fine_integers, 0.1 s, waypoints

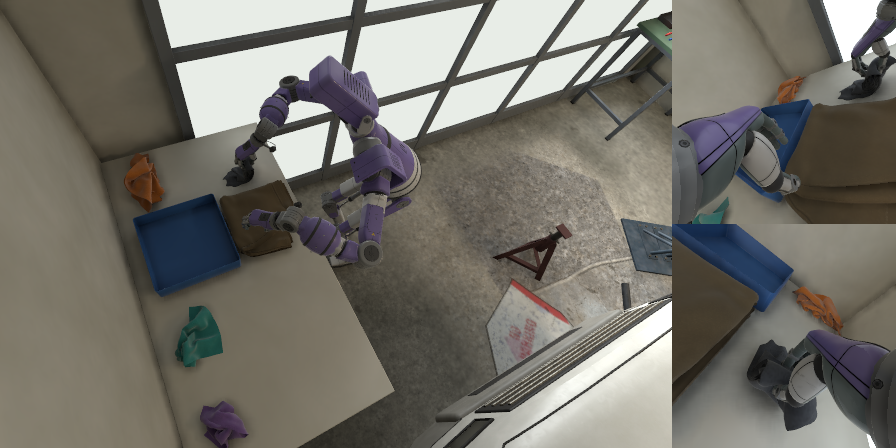R 537 -97 55, -3 -1 -100, 98 19 -3, 11, tips 16 34 124, 21 60 125, 4 60 125, -13 56 122. L 526 265 164, 15 -8 -99, -85 50 -17, 51, tips 15 -14 124, 21 -80 126, 4 -80 126, -12 -81 122. Base. Camera 562 938 1469, -22 -43 -87, -97 21 15
53700,-9707,5511,-19918,-24070,418,1103,1616,3388,12373,2120,5967,12537,422,6014,12464,-1285,5581,12195,52618,26534,16385,-15141,26425,-2232,5146,1521,-1355,12424,2099,-8011,12567,378,-7991,12551,-1238,-8057,12169,0,0,0

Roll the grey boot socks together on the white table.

53131,-9829,6043,-19331,-23477,1846,0,1705,5239,11690,2059,4771,12173,445,5534,12281,-1256,5386,12119,52696,26481,16376,-15233,26329,-2304,5103,1543,-1337,12423,2096,-7956,12569,382,-7931,12549,-1235,-7985,12172,15,6,1
